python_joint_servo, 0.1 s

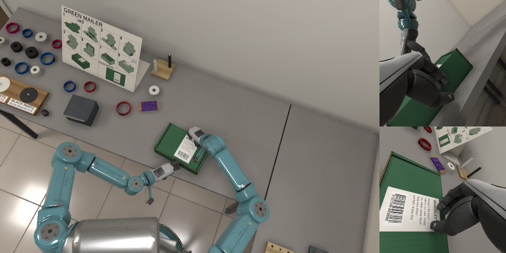R joints 71 33 -63 89 63 -62 6, 586 -109 94, 0 0 -100, 73 69 0, 26, tips 15 27 125, 21 68 125, 4 68 126. L joints 80 24 -115 116 -17 -55 99, 446 -52 41, 37 -33 -87, -64 58 -50, 17, tips 15 -31 125, 21 -63 125, 4 -63 125. Torso joints 273. Base. Camera 145 -121 1381, 36 4 -93, 23 -97 5
right.servo_j([1.237, 0.572, -1.108, 1.549, 1.097, -1.084, 0.098])
right.gripper.move(0.026)
right.move_thumb(0.015, 0.027, 0.125)
right.move_index(0.021, 0.068, 0.125)
right.move_middle(0.004, 0.068, 0.126)
left.servo_j([1.396, 0.426, -2.009, 2.021, -0.299, -0.957, 1.726])
left.gripper.move(0.017)
left.move_thumb(0.015, -0.031, 0.125)
left.move_index(0.021, -0.063, 0.125)
left.move_middle(0.004, -0.063, 0.125)
torso.move(0.273)
base.move(0.000, 0.000, 0.000)

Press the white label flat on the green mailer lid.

right.servo_j([1.226, 0.564, -1.113, 1.535, 1.099, -1.069, 0.075])
right.move_index(0.022, 0.068, 0.125)
left.servo_j([1.395, 0.426, -2.009, 2.022, -0.300, -0.958, 1.726])
left.gripper.move(0.018)
left.move_thumb(0.015, -0.031, 0.124)
left.move_index(0.022, -0.063, 0.126)
left.move_middle(0.005, -0.064, 0.125)
